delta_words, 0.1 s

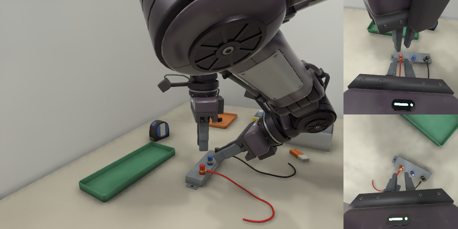R 66 251 534, 0 100 0, -2 0 100, 20. L 108 268 507, -67 62 42, 52 -1 85, 19. Base. Camera 358, -1 31 95, 100 3 0

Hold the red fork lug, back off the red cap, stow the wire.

R down 1 L right 0 tipaway 0 B500500500
